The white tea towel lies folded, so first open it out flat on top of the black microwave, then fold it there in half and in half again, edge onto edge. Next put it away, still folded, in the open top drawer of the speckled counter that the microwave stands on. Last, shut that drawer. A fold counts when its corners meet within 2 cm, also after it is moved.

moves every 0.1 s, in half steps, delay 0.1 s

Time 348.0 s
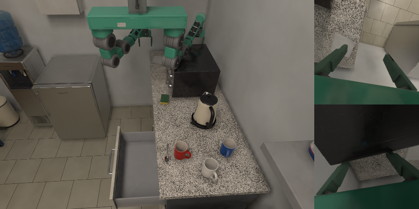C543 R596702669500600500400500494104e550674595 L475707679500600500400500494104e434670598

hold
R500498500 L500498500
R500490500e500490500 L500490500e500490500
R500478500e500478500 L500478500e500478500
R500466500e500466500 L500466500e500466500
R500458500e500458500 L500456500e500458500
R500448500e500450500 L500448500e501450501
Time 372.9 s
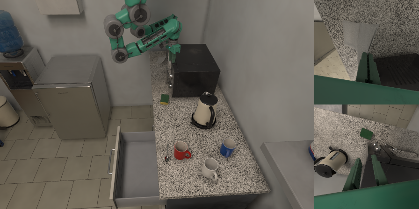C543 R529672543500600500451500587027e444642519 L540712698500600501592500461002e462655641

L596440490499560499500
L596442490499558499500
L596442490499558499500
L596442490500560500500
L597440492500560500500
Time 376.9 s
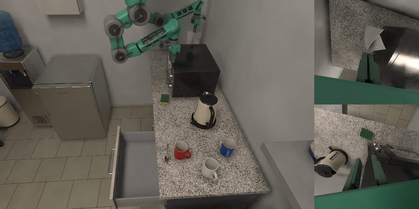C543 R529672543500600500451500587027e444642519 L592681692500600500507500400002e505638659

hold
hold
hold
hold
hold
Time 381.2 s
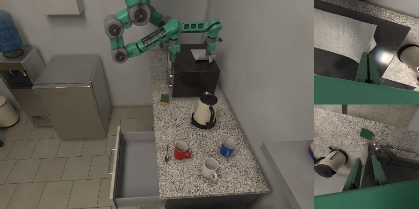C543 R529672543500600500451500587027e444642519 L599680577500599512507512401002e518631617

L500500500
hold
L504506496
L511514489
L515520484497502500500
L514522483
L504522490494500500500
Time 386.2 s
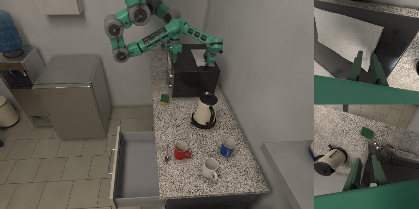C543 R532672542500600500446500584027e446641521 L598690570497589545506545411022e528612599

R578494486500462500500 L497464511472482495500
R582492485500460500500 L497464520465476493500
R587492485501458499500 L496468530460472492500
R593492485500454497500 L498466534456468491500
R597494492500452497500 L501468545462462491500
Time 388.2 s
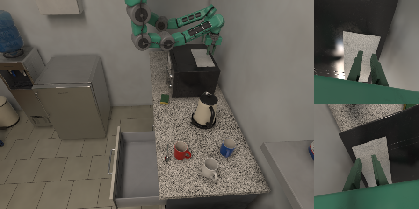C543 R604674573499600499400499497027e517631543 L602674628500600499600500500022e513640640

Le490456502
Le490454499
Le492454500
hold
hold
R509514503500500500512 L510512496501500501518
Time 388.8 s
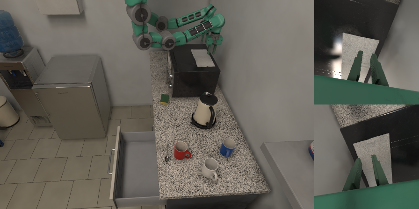C543 R605674575500600500400500495027e518631543 L602674630500600499600500505022e513640641

R518528507 L518528493
R531544511 L530544487
R538550512 L537552485501498499500
R536556512500498497500 L537554485
R530550509 L528552488
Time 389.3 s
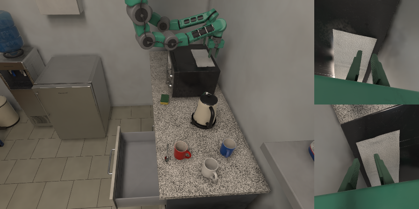C543 R611683577499600500400499495039e522632545 L608683627499600500600501505029e516640640

R518548507 L517546494
R510542504 L508544497
R503536500 L504536499
R500530500 L501530499
R500518500 L500518500
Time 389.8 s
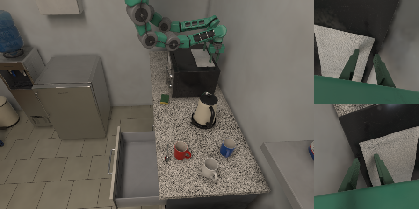C543 R614693578500600500400500494039e525633546 L611694626499600501600500506040e519641639

R500508500
hold
hold
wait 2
R500502500 L497502500
R500504500 L497504500
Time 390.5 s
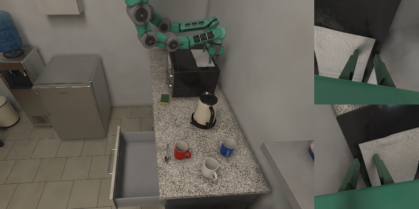C543 R614695578501600500400501494039e525634546 L611695626500600500600500506040e518642639

R500506500 L497506500
hold
R500506500 L500506500
hold
hold
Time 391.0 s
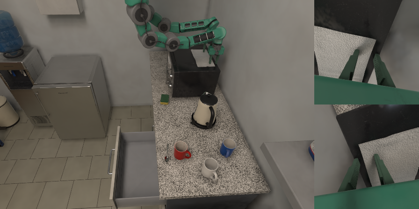C543 R614696578501600500400501494039e525634546 L611696626500600500600500506040e518642639

hold
L497504500
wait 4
L497506500
hold
hold
hold
R497506500500500500460 L497506500500500500460
hold
hold
hold
L497504500
R499504499
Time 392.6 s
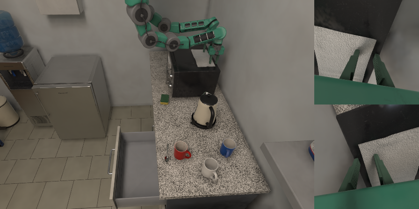C543 R614696578500600500400500494035e525634546 L611696626500600500600500506035e518642639

hold
hold
R501500501 L500502500
R500502500
R500504500 L500504500
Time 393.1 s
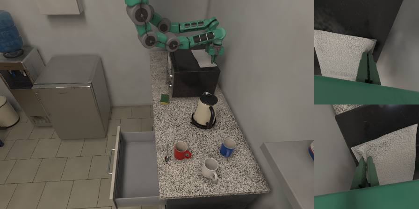C543 R614696578501600500400500494007e525635546 L611696626500600500600500506002e518643639

R500506500
R500506500 L500504500
R500506500
hold
hold
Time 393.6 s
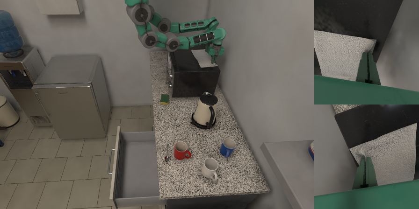C543 R615697578501600500400501494002e525635546 L611696626500600500600500506002e518643639

R497506500
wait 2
R493490499 L494490500
R487476499 L489474500
R484466499 L487466499
R489468500 L487468499
R494480500 L493480499
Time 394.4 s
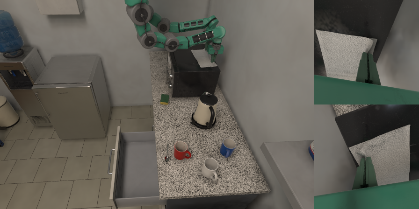C543 R613693578501600500400501494002e523635545 L609692626500600500600500506002e517643639

L497492500
R499500499
hold
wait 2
R499498501 L497498500
R489482500 L487484499
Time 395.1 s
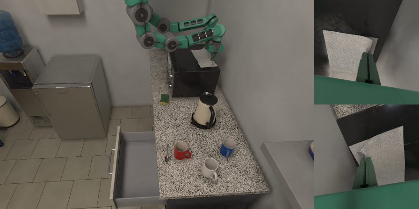C543 R612691578501600500400501494002e523635545 L609690626500600500600500506002e516643639

R477464497 L475468498
R462444496 L460448495500498500500
R449434495 L446440495
R435434495500500497500 L432438492500498497500
R425444494500500494500 L419448491500500492500
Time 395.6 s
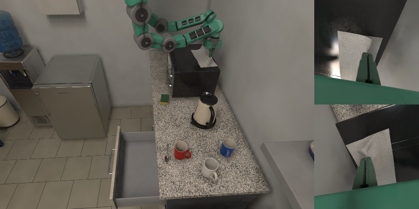C543 R605681577501600500400501494002e518635544 L602681625501600500600499507002e511643639

R415464493501498490500 L411464491500500489500
R414480491500500486500 L407478493501500487500
R419498491500500477500 L412496493503500477500
R428512494502500469500 L421514493504500470500
R433524494504500465500 L428526494504500465500
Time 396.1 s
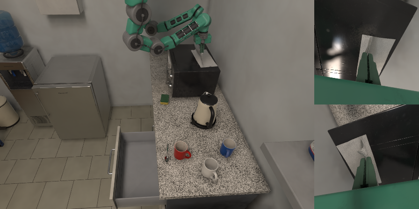C543 R586673576512599500401512494002e497641538 L581673624512599501599488507002e490650641

R435532492504500462500 L431532494504500462500
R438534495502500460500 L433536494502500460500
R441536495502500463500 L436536494502500463500
R448536496502500469500 L445534494502500469500
R452538495502500475500 L449536495501500473500
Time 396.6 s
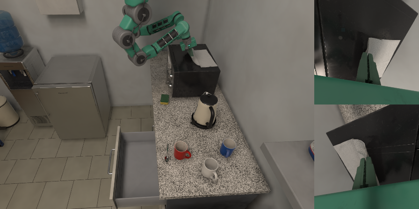C543 R570680574542591502409542494002e469651523 L564681622541591503591459506002e456658651

R455542495503500477500 L450542496500500477500
R458542498503500480500 L453544496500500480500
R463540498501500484500 L462538496501500484500
R472530498501500487500 L470530496501500487500
R486518497 L484516499501500490500
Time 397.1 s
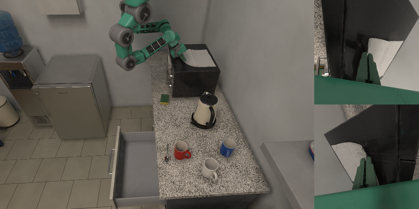C543 R559690574557582504418558495002e454649508 L552690622557582504582443506002e434652665

hold
R500500500
hold
hold
hold
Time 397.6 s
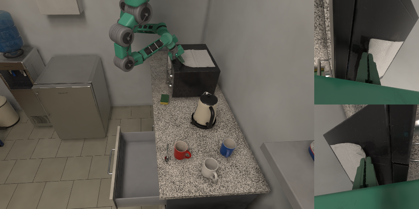C543 R557692573560580504420560495002e452648505 L550692621560580504579439506002e432650669

R500502500500500500524 L500500500500500500524
hold
R500500500
hold
hold
hold
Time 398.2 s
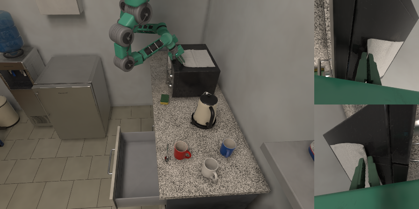C543 R557692573560580504420560495013e452648505 L550692621560580504579440506007e432650669

hold
hold
hold
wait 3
R494492500e497502494 L494492500
R483478497 L482476499
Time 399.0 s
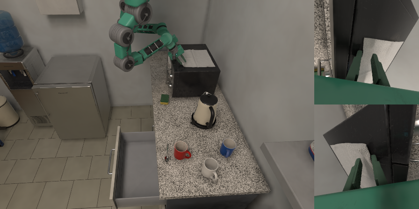C543 R557692573560580504420560495026e452648505 L550692621560580504579439506026e432650669

R480466497500500503500e498506493 L482464499500500506500e495492514
R494462497499500510500 L497462500499500513500
R520466500497500520500 L526468505499500521500
R544474498498500531500 L551474508498500531500
R559478499496500538500 L565478510498500537500
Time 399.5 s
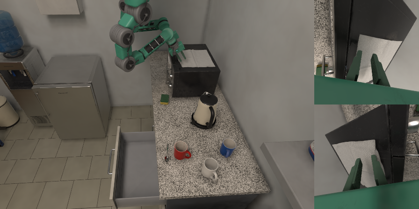C543 R557685573553585503415553494026e454650507 L550685622552585504585447506026e434651666

R565476499496500541500 L575476512496500541500
R566474501496500541500 L575476512498500542500
R565474499498500540500 L572474512498500542500
R562474499498500540500 L568474510496500541500
R555476498498500537500 L564476509496500538500
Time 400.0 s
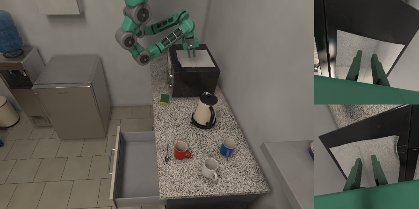C543 R573679572522598502403522494026e477651529 L568679625521598502597479506026e467657646

R547480498498500531500 L552480506496502533500
R535484498498500525500 L540484505496502524500
R523490500499500516500 L524490504499500516500
R510496501499500507500e518490507 Le516472498
hold
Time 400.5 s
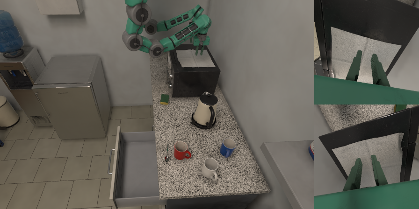C543 R582675572501600500400501494026e498642537 L579675626500600500600500506026e492647642

hold
hold
hold
hold
R480508500501500499497
R458518501501500496500
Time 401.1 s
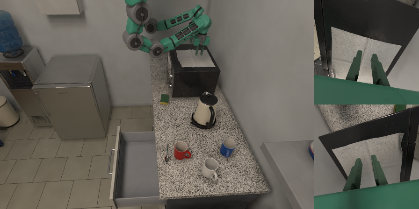C543 R582675572501600500400501494026e499642538 L579675626500600500600500506026e491645642

R429530498501500493500e425522471 Le500502500
R414534500500500489500
R400538500500500489500
R397544500501498490500
R415556498
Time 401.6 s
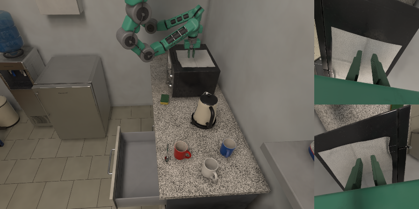C543 R565681572508600500400508494023e481648531 L579675626500600500600500506026e492645642

R436566497500500506500
R460554498497500517500
R476530499499500524500
R484512499499500521500
R484510499499500516500
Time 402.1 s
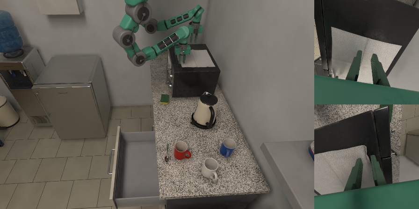C543 R551693572502600500400502493023e470650525 L579675626500600500600500506026e492645642

R482512499
R479514499
R484510499
hold
hold
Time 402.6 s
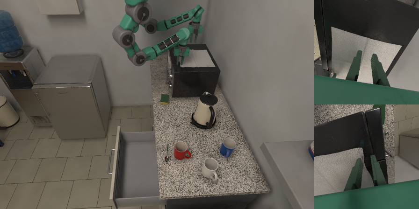C543 R547696572495600500400495493023e470650525 L578675626500600500600500506026e492645642

R500482500 L507500501
R503462500 L514500503
R517442500 L523500503
R535436501 L527500504
R566446501501500499500 L531500505
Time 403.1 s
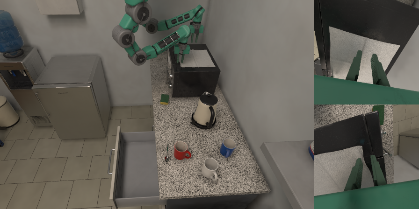C543 R548690572495600500400495493023e471649525 L581675626500600500600500506026e494645641

R592464500500500497500 L535498507
R606478500500502497500 L541498507
R610478501500502497500 L544498506
R609480500 L547498506
R609480500500500497500 L542498505
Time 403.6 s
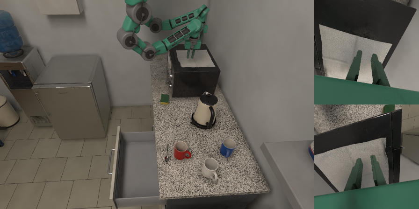C543 R568681572496600500400496494023e488645534 L590675628500600500600500506026e502643641

R609480500500500494500 L540498505500502500500
R609478500 L534500505
R600482500 L530500504
R591482499501500496500 L526498505499500499500
R569488500 L518498504
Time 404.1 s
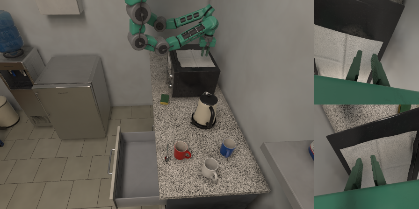C543 R594676571498600500400498494023e510639540 L599674629499600500600501506026e510640640

R552492501 L514500503
R527496501
R511498500
hold
hold
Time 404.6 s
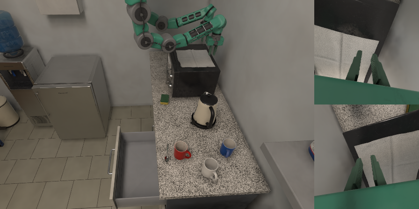C543 R605674571499600500400499494023e519635542 L602674629500600500600500505026e513639640

hold
R507514504500500500517 L507514498501500501514
R517528508499500501500e513494504 L517528494500498503500
R528544511 L528546491500498503500
R534552514500500503500 L534552491499498504500
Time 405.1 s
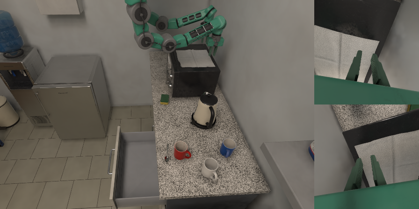C543 R607677572499600500400499494023e520635543 L603677629499600500600501506026e514639640

R531556514500500503500 L531556491
R527554512500500503500 L527552493500498503500
R516546507 L515546496
R509544503 L507544498
R503536500500500500500 L503536500
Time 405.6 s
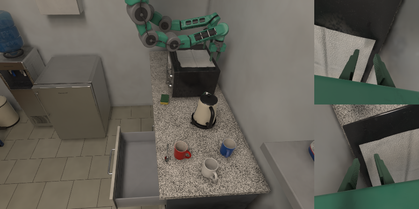C543 R614689574496600500400496494040e526634545 L610689627496600500600504507040e520639639

R500530500 L500530500
R500518500 L500518500
L500508500
hold
hold
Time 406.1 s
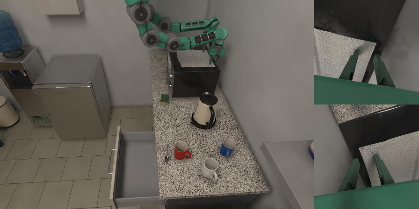C543 R614695574496600500400496494040e526635545 L610696627496600500600504507040e519641639

hold
R500502500
R500504500 L500502500
R500504500 L500504500
R500506500 L500506500
R500506500 L500506500
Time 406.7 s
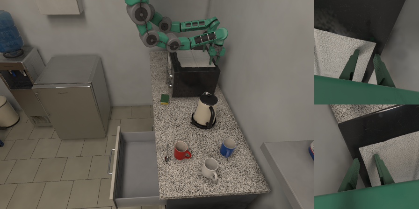C543 R614696575496600500400496494040e526635545 L610696627496600500600504507040e519641639

R500506500
R499508499
hold
L497506500
hold
hold
R499506499499500501461 L497506500500502503461
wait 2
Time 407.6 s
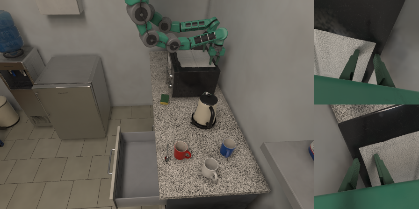C543 R614696575497600499400497494039e526636545 L610696627496600500600504507039e519641639

hold
R497504500 L497504500
R497502500
hold
R501500499 L501502501
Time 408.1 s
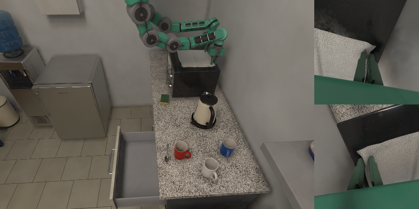C543 R614697575496600499400496494011e526636545 L610697627496600500600504507007e519641639

R500504500 L500504500
R500506500 L500506500
R500506500 L500506500
R500506500 L500506500
R499506499
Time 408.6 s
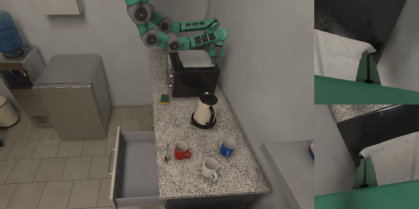C543 R614697575496600499400496494002e526636545 L610697627496600500600504507002e519641639

R499508499 L497506500
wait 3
R496506499
hold
hold
R491492497 L492492500
R486476497 L487476499
R484466499 L484466499
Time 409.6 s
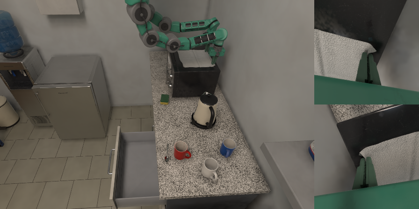C543 R613697574496600499400496494002e526636545 L610696627496600500600504507002e519641639

R490466502 L490466499
R494480500 L494480500
hold
R499500499 L500498500
hold
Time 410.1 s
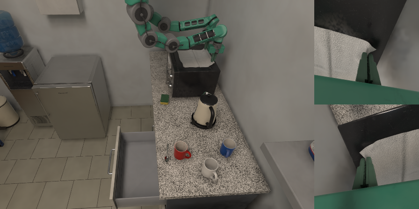C543 R611691574496600499400496494002e524636545 L608691626496600500600504507002e518641639

hold
R490486499501500499500 L490488499500500497500
R477472497 L477472497
R460454498501502496500 L462456496500502494500
R449448498500502494500 L450448496501502493500
